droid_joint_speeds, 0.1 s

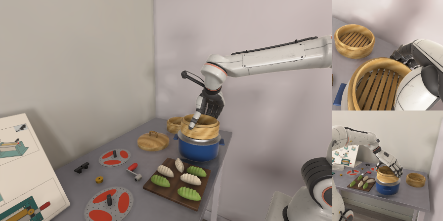R joints -15 -15 115 -62 84 82, 523 -8 165, 25 10 -96, 23 -97 -4, 136, tips 21 -31 166, 31 161 170, 6 162 172, -18 158 168, -40 150 143. Torso joints 363. Base. Camera 165 603 428, 65 -70 -29, -73 -68 0

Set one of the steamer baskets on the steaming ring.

[-0.05, 0.05, 0.03, -0.10, -0.01, 0.09, 0.00, 0.000, 0.000, 0.000, 0.000, 0.000, 0.000, 0.000, 0.000, 0.000, 0.000, 0.000, 0.000, 0.000, 0.000, 0.000, 0.000, 0.000, 0.000, 0.00]
